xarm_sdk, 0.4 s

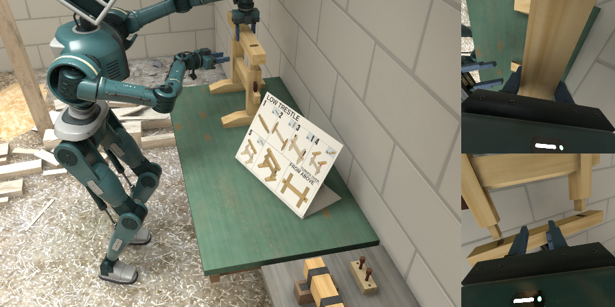R 489 287 285, 75 65 -15, -65 76 0, 41. L 571 370 342, 0 1 -100, 94 35 0, 56. Base. Camera 773 -1573 1220, -11 78 -61, 99 13 0
right.set_servo_cartesian([488.9, 286.5, 285.0, 179.2, 81.4, -140.0])
right.set_gripper_position(315)
left.set_servo_cartesian([571.5, 369.8, 342.4, 179.9, -0.6, 110.2])
left.set_gripper_position(431)
base.move(0.0, 0.0, 0.0)

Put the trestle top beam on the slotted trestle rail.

right.set_servo_cartesian([488.7, 286.4, 285.1, 178.9, 81.4, -140.3])
left.set_servo_cartesian([572.8, 370.3, 324.4, 179.6, -0.5, 109.7])
left.set_gripper_position(354)
base.move(0.1, 0.2, 0.0)
